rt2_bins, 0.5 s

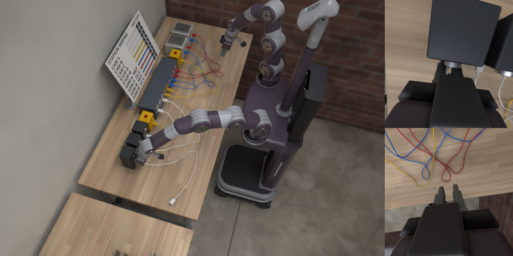R 350 -312 182, 21 0 -98, 0 -100 0, 22. L 605 454 60, 36 0 -93, 0 -100 0, 17. Base. Camera 132 1064 1551, 15 -50 -85, -96 -29 0

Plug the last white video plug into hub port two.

0 128 128 128 128 128 128 196 128 128 129 128 127 128 169 128 128 128
